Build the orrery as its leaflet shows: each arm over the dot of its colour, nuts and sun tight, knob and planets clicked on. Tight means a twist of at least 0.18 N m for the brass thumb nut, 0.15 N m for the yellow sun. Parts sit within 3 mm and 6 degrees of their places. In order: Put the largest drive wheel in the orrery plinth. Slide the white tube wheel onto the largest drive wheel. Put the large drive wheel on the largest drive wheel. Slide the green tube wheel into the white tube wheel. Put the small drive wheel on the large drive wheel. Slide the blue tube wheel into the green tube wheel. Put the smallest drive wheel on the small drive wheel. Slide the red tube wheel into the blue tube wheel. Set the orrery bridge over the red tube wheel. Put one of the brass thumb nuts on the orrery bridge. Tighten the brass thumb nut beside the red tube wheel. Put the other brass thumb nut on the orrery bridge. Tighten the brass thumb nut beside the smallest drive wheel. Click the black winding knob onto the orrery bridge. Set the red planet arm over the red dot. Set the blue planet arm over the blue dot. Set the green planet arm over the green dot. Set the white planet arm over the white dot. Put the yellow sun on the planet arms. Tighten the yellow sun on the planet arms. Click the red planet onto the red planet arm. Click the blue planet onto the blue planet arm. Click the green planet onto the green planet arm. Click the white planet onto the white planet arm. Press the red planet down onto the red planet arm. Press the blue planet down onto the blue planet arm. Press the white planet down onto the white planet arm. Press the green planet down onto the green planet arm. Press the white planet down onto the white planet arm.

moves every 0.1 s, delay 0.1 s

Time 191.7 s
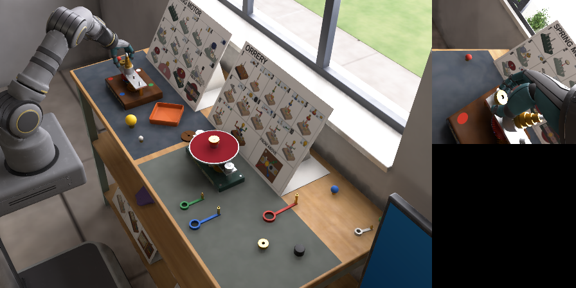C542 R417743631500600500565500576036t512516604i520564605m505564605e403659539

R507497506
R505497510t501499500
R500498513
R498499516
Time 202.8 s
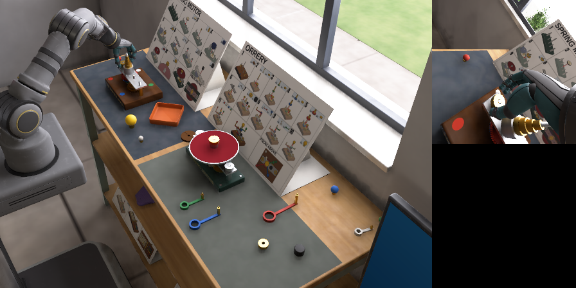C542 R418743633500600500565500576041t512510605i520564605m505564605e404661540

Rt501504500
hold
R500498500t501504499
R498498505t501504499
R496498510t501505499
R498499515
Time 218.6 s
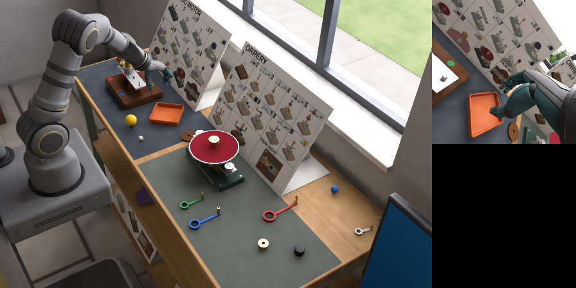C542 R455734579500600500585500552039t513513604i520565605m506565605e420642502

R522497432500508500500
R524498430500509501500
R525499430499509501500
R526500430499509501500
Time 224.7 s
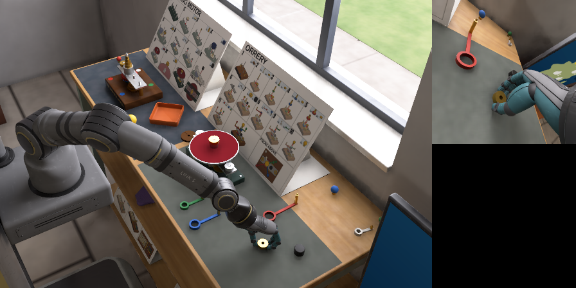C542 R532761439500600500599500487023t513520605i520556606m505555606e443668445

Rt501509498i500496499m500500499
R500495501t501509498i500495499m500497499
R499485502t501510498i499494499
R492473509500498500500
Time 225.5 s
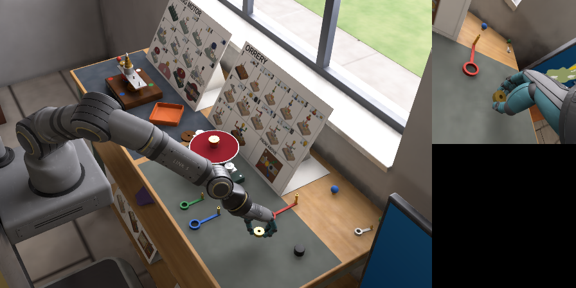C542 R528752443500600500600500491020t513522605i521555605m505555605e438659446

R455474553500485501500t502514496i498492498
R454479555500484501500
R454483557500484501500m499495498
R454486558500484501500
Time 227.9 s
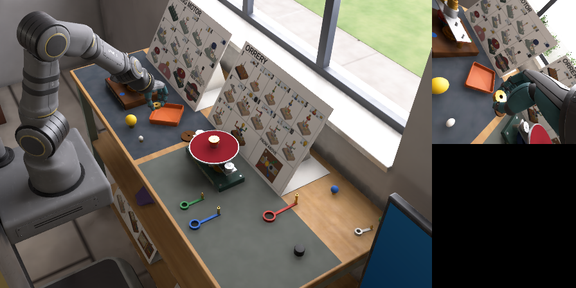C542 R454733554500600500560500580020t512523604i520556606m505555605e410634482

R470502568500483500500
R471503569501483500500
R473505568501484500500
R474506567501484500500t501513497i499490497
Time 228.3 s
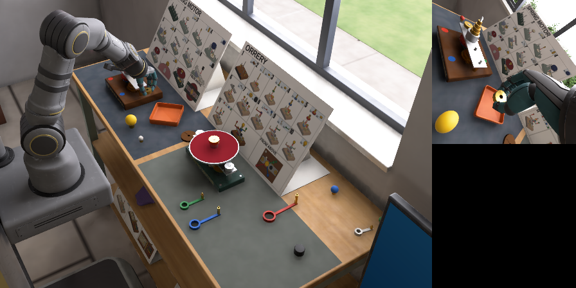C542 R445734575500600499545501589020t512523604i520556606m505555605e419638492

R477507560501486500500
R482509548501489500500
R488508533501492500500
hold
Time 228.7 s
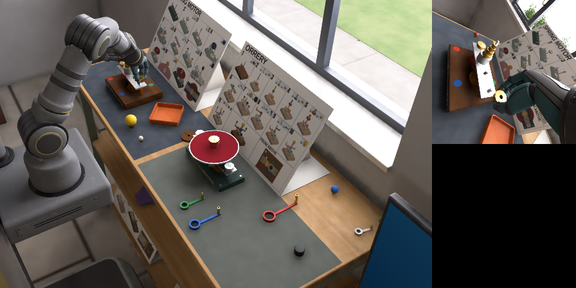C542 R437736595500600499531501595020t512523605i520555605m505555605e427647503

R497501507
hold
R500499500
hold
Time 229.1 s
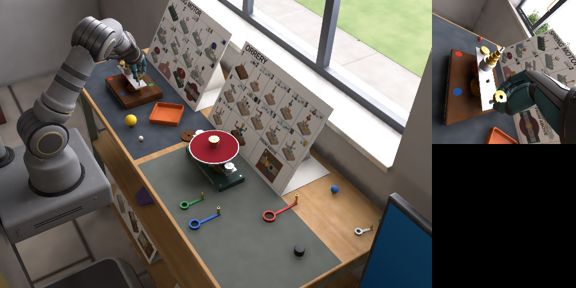C542 R435738600500600500527500596020t512523605i520555605m505555605e428650507

hold
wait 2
Rm501496499
hold
hold
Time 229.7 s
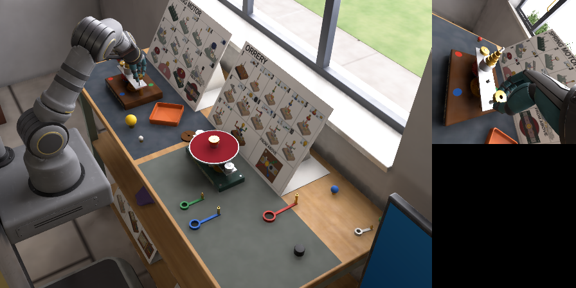C542 R436738600500600500527500596020t512523605i520555605m505555605e428650507

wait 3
R501499499
Rt503514496
hold
R500499499
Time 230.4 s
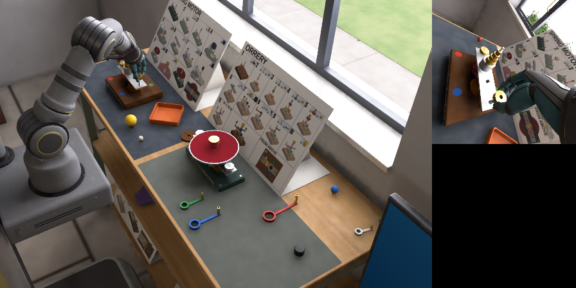C542 R436738600500600500527500596020t512523604i520555605m506555605e428650507

hold
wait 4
R501500499
R501502498
R501505497
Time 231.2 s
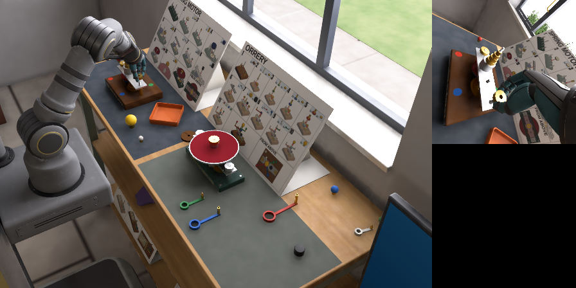C542 R436738600500600500527500596020t512523604i520555605m506555605e428650507

R501506497
R501507498
R500507499
R500507500
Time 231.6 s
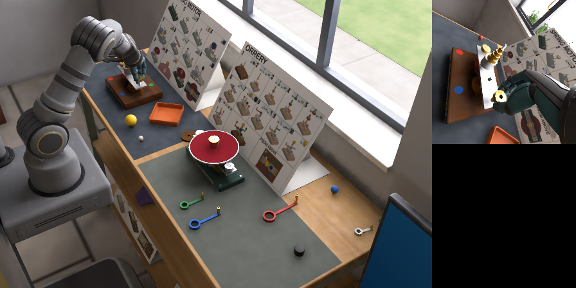C542 R436740599500600500527500596020t512523604i520555605m506555605e428650507

R500507499
R500506499t504513496
hold
hold
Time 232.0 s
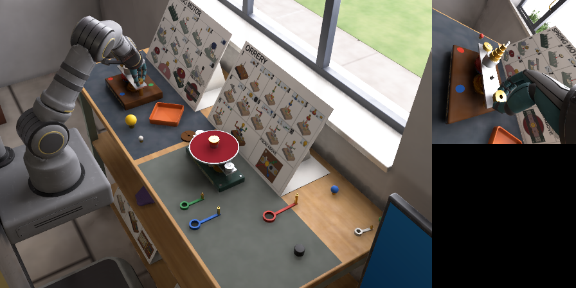C542 R436742599500600500527500596020t513523604i520555605m506555605e427650508

hold
R500500499500508500500
R500500499500516500500e483495508
R500500499500525500500
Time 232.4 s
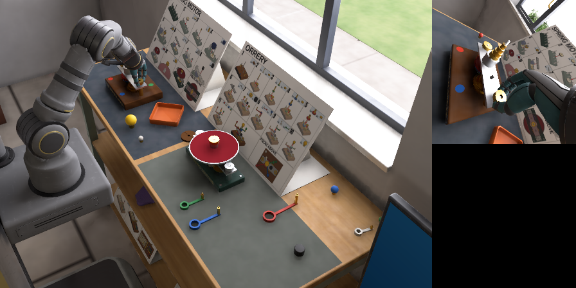C542 R436742599500600500530500595020t513523604i520555605m506555605e427650509

R500500499500530500500
R500500499500533500500
R500499500500532500500
R500499499500529500500
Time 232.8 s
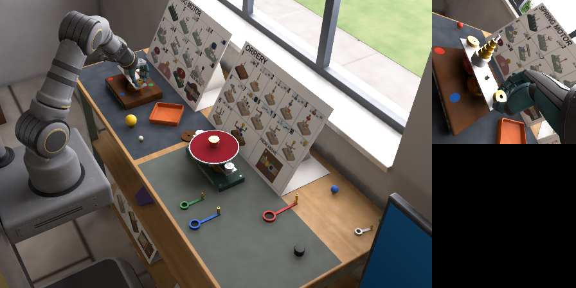C542 R436742599500600500558500581020t513523604i520555605m506555605e419649513

R500500499500524500500t502510498i499492498m499496499
R500500499500516500500t501503500i500497500m500499500
Rt500499500i500501500m500501500
Ri500501500m500501500
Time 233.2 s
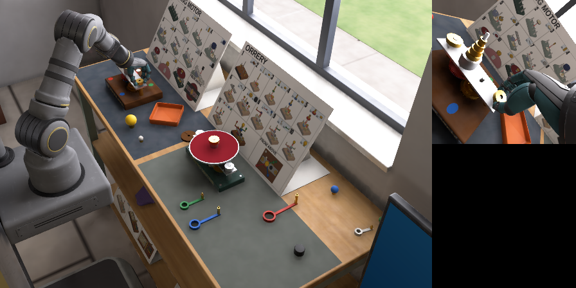C542 R436742599500600500576500564021t512522605i521556606m505556605e416649516

Rt501498500i499502500m500502500
Rt501498500i500502500m500502500
Rt500494500i500506500m500506500
Ri500507500m500506500
Ri499505500
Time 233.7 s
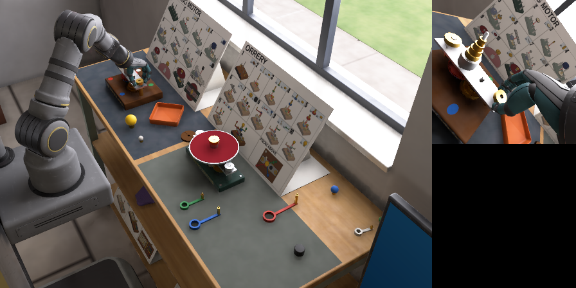C542 R435743599500600500577500563028t513519604i521560606m506559605e415650516

Rt500498500
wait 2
R501499500
R504498503
R506497507
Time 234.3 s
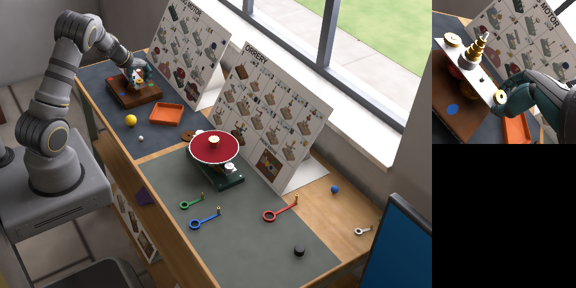C542 R436743599500600500577500563036t512515604i520565606m506564605e415650516

R505498511
R502499514
R501499516
R504499517
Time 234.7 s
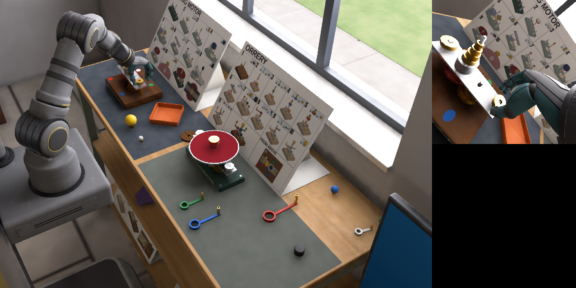C542 R437742602500600500577500563040t511512605i520565606m506564605e416651518

R511499515t502505500
R516500511t502506500
R520499504t501507500
R521500496t499507500
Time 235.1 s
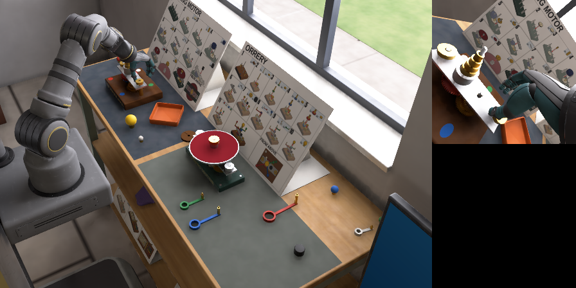C542 R438742607500600500577501563041t514511605i520565606m506564605e418655521

R518499488t497506499
R513500482t494504499
R505500479
R496501480t493497500
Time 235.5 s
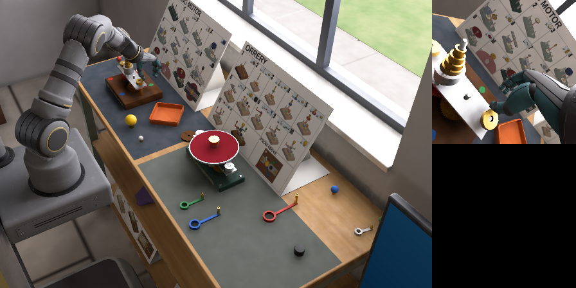C542 R444742605500600500578500563030t517521604i520565606m506564605e419654519

R489500484t494493501
R484500490t496491501
R482500497t499490501
R482500503t502490501
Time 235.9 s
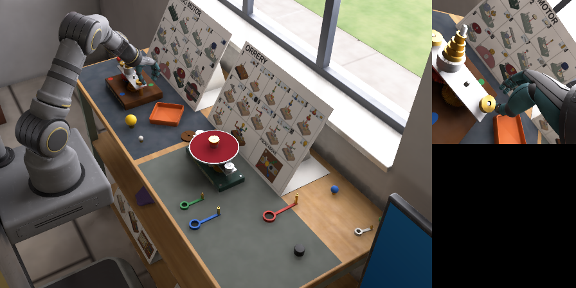C542 R442742600500600500578500563031t508521604i520565606m506564605e418651516

R485500509t504492501
R489500514t506495501
R496500517t507499500
R503500516t505501500
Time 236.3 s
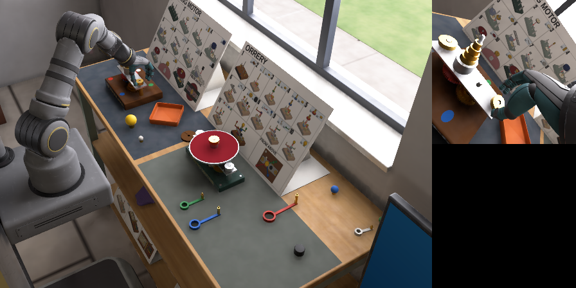C542 R437742602500600500577500563041t510510605i520565606m506564605e416651518

R511500514t503503500
R515499509t500504500
R519499503t499505500
R520499496t498505500
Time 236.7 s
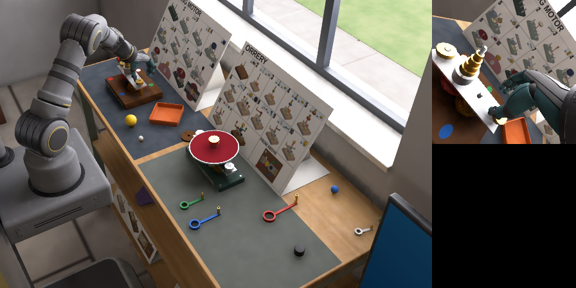C542 R439742607500600500577500563041t515511605i520565606m506564605e417655521

R518500488t496505500
R514500482t493505500
R505500479t491501500
R496501479t491497500
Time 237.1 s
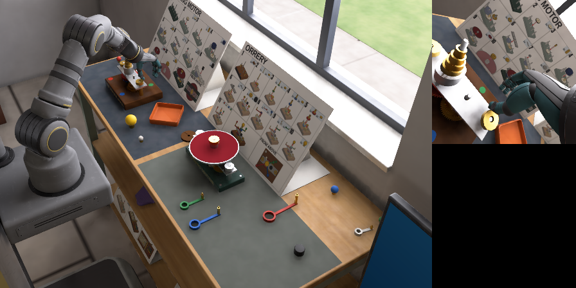C542 R443742606500600500578500563034t519518605i520565606m506564605e419654519

R488501484t493494500
R484501489t496492500
R482500497t499491500
R483499503t502492500
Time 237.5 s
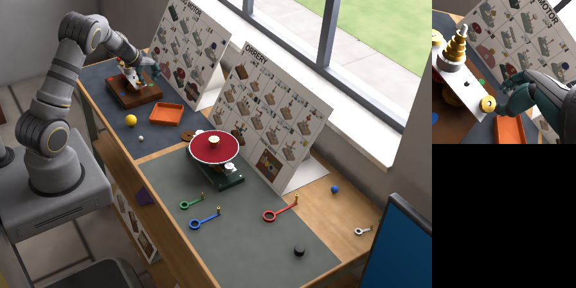C542 R442742600500600500577500563033t508519604i520565606m506564605e417651517

R486499509t504495500
R490500513t506497501
R497500516t505500501
R504500516t504502501e507512509
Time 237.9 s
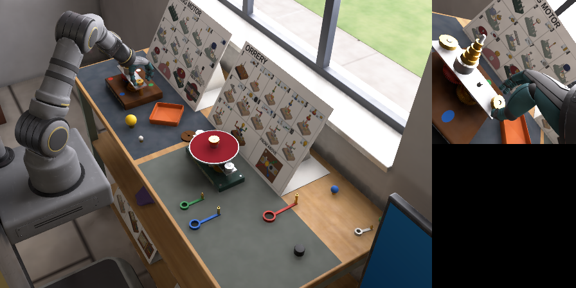C542 R437742602500600500577500563042t510510604i520565606m506564605e415651518

R510500514t503504500
R516500510t502506500
R519499503
R520499496t498506499
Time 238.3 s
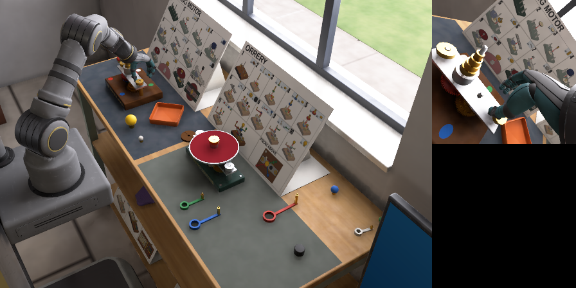C542 R438743607500600500577500563041t515510605i520565606m506564605e418655521

R517499488t496506499
R513500482t494505499
R505500479t492501500
R496501479t491497501
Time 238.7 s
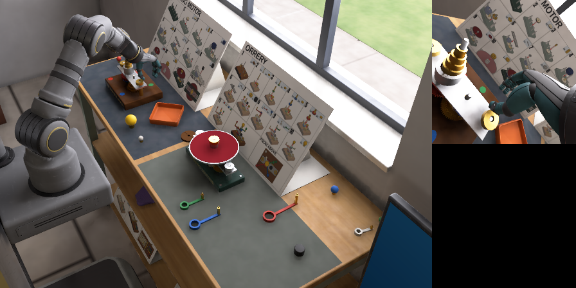C542 R444742605500600500578500563031t518520603i520565606m506564605e419654519

R489501484t493493501
R484501489t495491501
R482501497t499490501
R482500502t501490501
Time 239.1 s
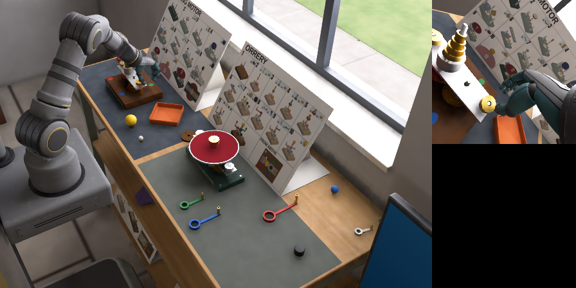C542 R442742600500600500578500563031t508520604i520565606m506564605e418651517

R487500504t504492501
Rt506495501
Rt506499500
Rt503503500
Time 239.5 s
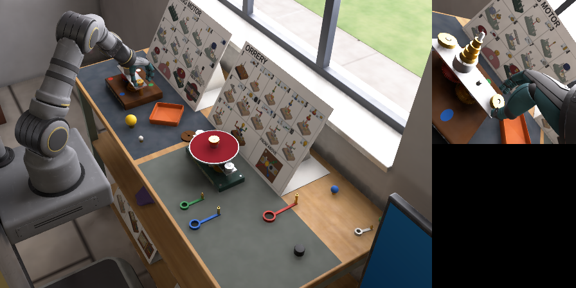C542 R437743601500600500577500563041t510510605i520565606m506564605e416651517

R500499499t501504500
Rt500504500
Rt500504500
Rt501504500
R500499502t501505500
R498499507t501505499
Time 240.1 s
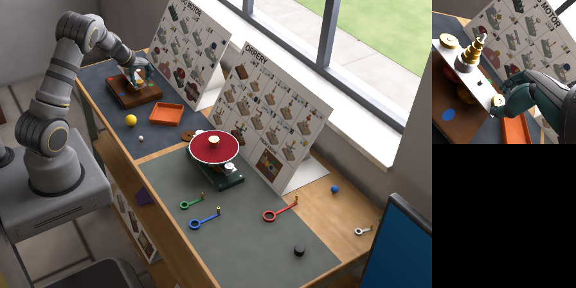C542 R437743601500600500577500563039t512512605i520565606m506564605e416651517

R499499513
R502499517t502506499
R508500516
R514499513t502507499
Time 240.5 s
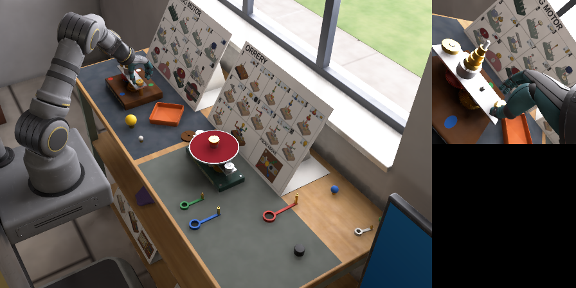C542 R436743605500600500577500563040t513512604i520565606m506564605e416653519

R518500507t500507499
R521500500
R519500492t498504500
R515500485t497501500
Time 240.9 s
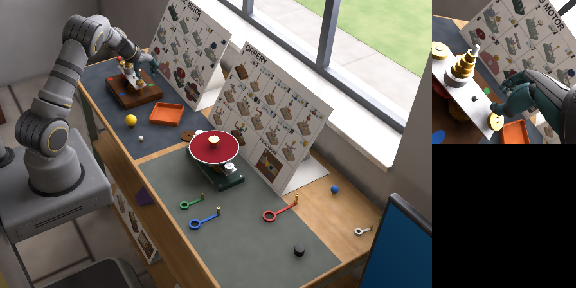C542 R441743607500600500577500563033t516519604i520565606m506564605e418655521

R508500481t495499501
R500500479t495496501
R492501482t495494501
R486501486t496491501
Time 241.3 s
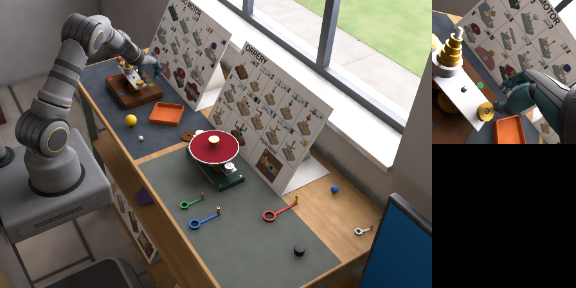C542 R444742603500600500578500563029t514523604i520565606m506564605e419653518

R483501493t498489501
R482501500t501489501
R484500507t503491501
R487500512t505494501
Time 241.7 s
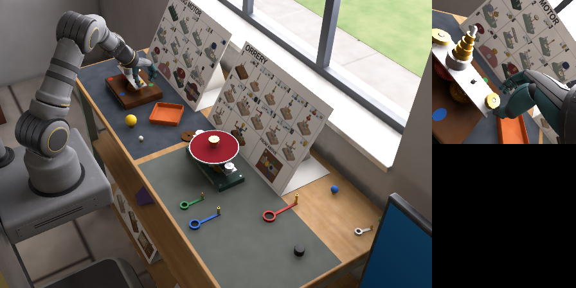C542 R439743600500600500577500563038t507514604i520565606m506564605e416650517

R492500515t506497500
R500500516t504500500
R507500515t503503500
R513499512t501505500e510511506
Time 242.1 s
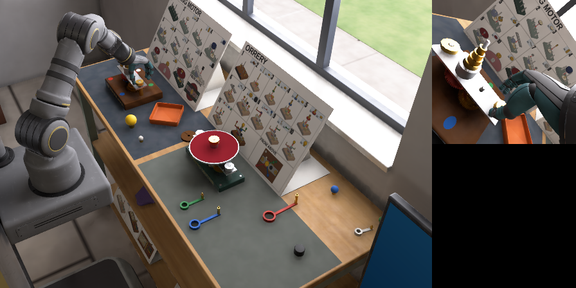C542 R437743604500600500577500563042t513509605i520565606m506564605e416653519

R517499507t500506500
R520500499t498506500
R519500492t497506499
R516500485t494506499
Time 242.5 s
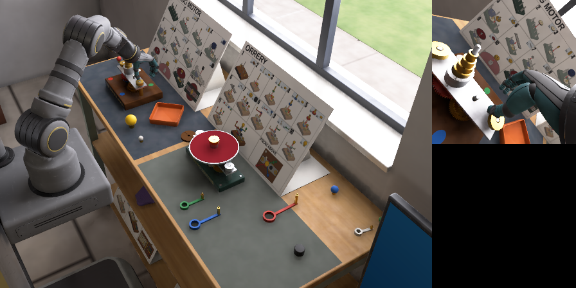C542 R441743607500600500577500563039t518513605i520565606m506564605e419656521

R509500480t492503499
R500500478t491498500
R492501481t493495500
R486501486t495492501
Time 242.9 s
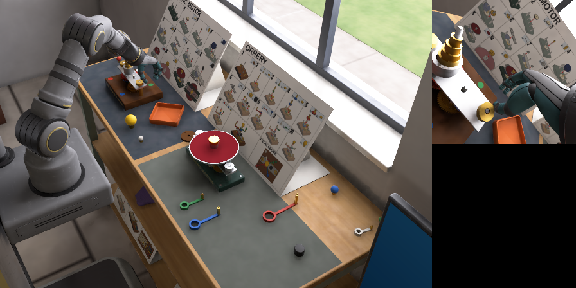C542 R444743603500600500578500563029t513522603i520565606m506564605e419653518

R483501493t498491501
R482500500t501491501
R486500503t503494501
R491499504t505496501
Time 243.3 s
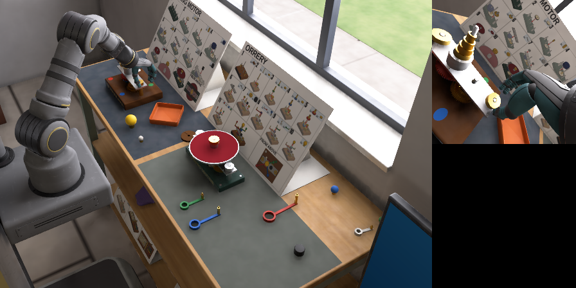C542 R439743600500600500577500563038t507513604i520565606m506564605e417651517

Rt505499501
R499499500t504501500
Rt503502500
Rt501504500
